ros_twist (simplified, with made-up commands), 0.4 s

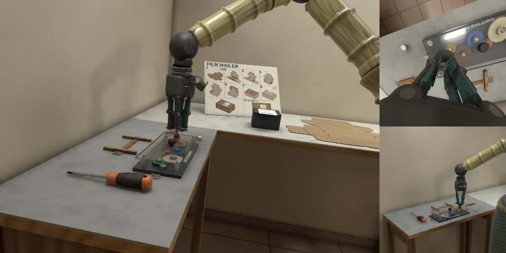R 726 -269 82, 0 -1 -100, 64 77 -1, 18. Base. Camera 624 590 293, 7 -97 -25, -99 -10 9

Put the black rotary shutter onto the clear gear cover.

twist: {linear: {x: 0.000, y: 0.001, z: -0.021}, angular: {x: 0.00, y: 0.00, z: 0.00}}
gripper: {position: 0.000}
cmd_vel: {linear: {x: 0.000, y: 0.000}, angular: {z: 0.000}}
